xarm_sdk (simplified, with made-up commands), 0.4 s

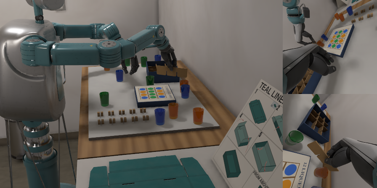R 683 -54 126, 24 -15 -96, 54 84 1, 0, tips 15 39 124, 22 52 125, 4 53 125. L 482 28 100, 0 0 -100, -81 59 0, 14, tips 15 -32 124, 21 -61 126, 4 -61 125. Base. Camera 307 -1705 613, 13 93 -34, 99 -15 -3
right.set_servo_cartesian([682.6, -53.8, 125.9, 179.6, 16.5, 147.5])
right.set_gripper_position(0)
right.move_thumb(15.4, 39.3, 123.7)
right.move_index(21.7, 52.2, 124.8)
right.move_middle(4.4, 53.5, 125.0)
left.set_servo_cartesian([482.0, 27.8, 99.6, 179.9, 0.0, -126.4])
left.set_gripper_position(124)
left.move_thumb(15.0, -32.3, 124.1)
left.move_index(21.2, -61.2, 125.6)
left.move_middle(4.0, -61.3, 125.2)
base.move(0.0, 0.0, 0.0)

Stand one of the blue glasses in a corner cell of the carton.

right.set_servo_cartesian([682.5, -54.3, 126.1, 179.5, 16.5, 147.4])
right.move_thumb(17.4, 49.3, 120.7)
right.move_index(20.7, 44.3, 121.5)
right.move_middle(4.5, 50.3, 123.9)
left.set_servo_cartesian([481.7, 27.4, 99.7, 179.9, 0.0, -126.4])
left.move_thumb(15.0, -32.2, 124.1)
left.move_index(21.3, -61.1, 125.6)
left.move_middle(4.0, -61.4, 125.2)
base.move(0.8, -0.8, 10.7)
